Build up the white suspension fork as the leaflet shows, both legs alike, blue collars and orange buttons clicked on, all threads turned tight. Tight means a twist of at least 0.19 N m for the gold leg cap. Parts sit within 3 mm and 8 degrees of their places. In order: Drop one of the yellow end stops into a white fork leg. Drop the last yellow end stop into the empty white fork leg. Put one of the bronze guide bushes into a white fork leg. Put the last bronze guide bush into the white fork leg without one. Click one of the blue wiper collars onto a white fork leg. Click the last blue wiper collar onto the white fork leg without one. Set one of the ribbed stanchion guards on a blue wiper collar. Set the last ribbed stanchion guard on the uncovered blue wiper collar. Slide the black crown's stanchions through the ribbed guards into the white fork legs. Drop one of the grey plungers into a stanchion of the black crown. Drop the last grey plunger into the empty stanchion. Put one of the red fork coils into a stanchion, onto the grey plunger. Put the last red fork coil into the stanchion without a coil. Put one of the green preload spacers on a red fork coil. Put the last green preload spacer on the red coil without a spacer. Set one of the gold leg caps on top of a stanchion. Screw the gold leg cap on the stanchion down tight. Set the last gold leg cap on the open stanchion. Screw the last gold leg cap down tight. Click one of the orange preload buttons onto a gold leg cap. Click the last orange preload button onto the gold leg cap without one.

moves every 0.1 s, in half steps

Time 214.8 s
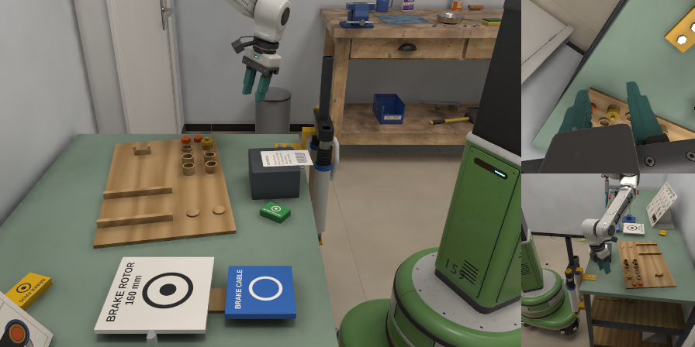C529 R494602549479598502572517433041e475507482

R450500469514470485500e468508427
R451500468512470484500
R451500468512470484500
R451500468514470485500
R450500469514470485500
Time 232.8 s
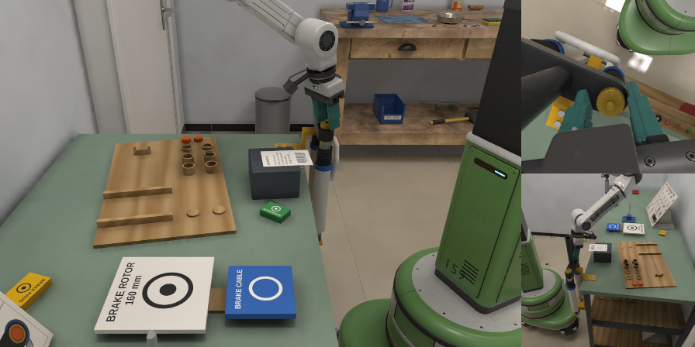C529 R545609519520597514557500418041e474503481

R500500500500454500500
R498500501500426500500
R497500503500404500500e498580446
R497500503500394500500
R495500504500392500500
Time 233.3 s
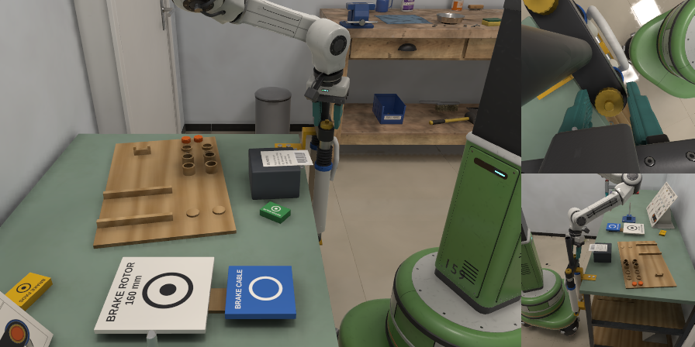C529 R545609520507597523596500473041e473520469

R494500502501392502500e531596463
R494498500500392503500
R497498497498392501500e547588481
R496500495500396500500
R496500495501416502500e546566489
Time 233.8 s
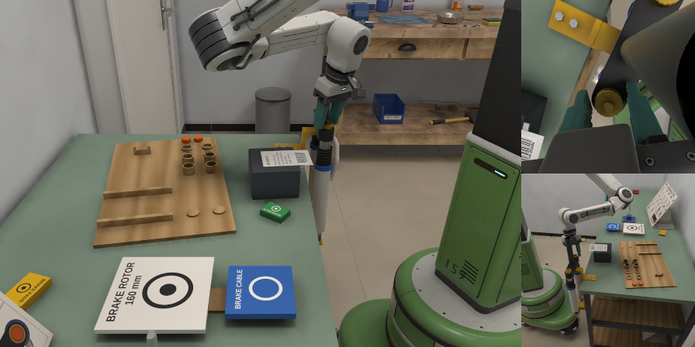C529 R543609520485597518575500566041e484544461

R499500496500438503479
R499500498498466501500
hold
R500500500
hold
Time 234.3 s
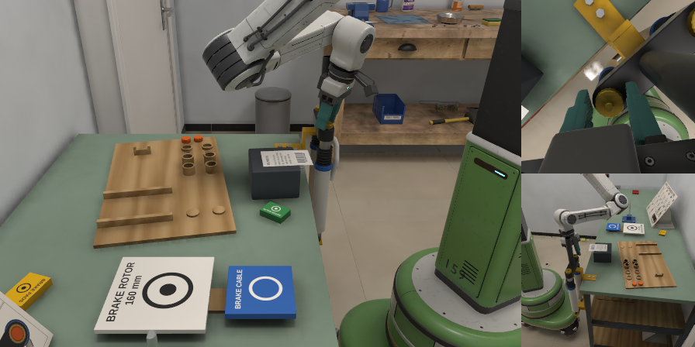C529 R543609519479597512553501585035e489551460

hold
hold
hold
R503500500502504499500
R501500502502522499500
R503500503500546500500e471462509
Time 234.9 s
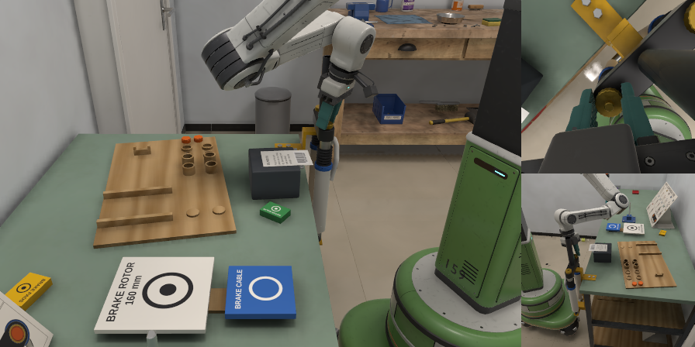C529 R543609519480597514559500581030e488550460

R504500505500574500500
R505500503500596500500e449422518
R505500503500606500500
R506500500500608500500e454408527
R506500500500606500500
